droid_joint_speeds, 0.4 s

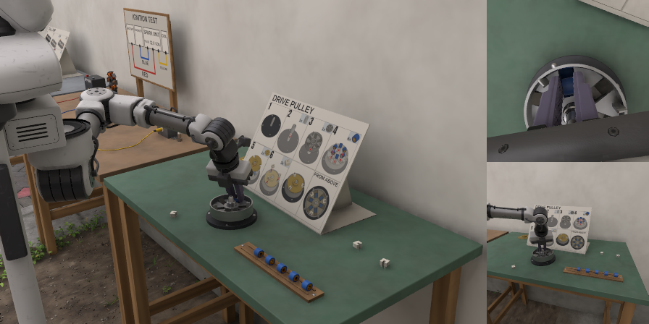R joints -70 98 93 127 -73 -85 83, 686 95 49, 30 23 -93, 62 -79 0, 14. Torso joints 627. Base. Camera 104 -1110 676, 42 83 -37, 89 -46 -4

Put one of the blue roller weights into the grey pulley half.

[0.00, 0.00, 0.00, 0.00, 0.00, 0.00, 0.00, 0.73, 0.000, 0.000, 0.000, 0.000]
